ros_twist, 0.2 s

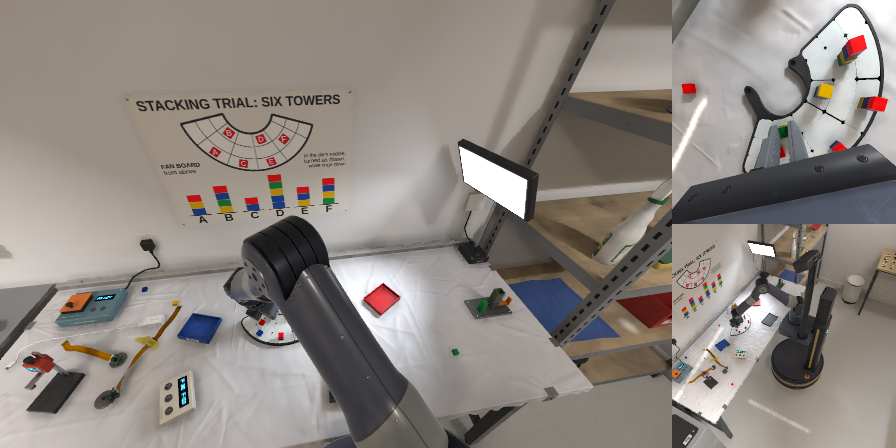R 521 278 34, 25 -16 -96, -55 -84 0, 14. Base. Head -8 38. Camera 27 143 758, 78 -11 -62, -14 -99 0

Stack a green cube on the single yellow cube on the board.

twist: {linear: {x: -0.001, y: -0.001, z: -0.003}, angular: {x: 0.00, y: 0.00, z: 0.00}}
gripper: {position: 0.028}
cmd_vel: {linear: {x: 0.000, y: 0.000}, angular: {z: 0.00}}
head: {pan: 0.00, tilt: 0.00}
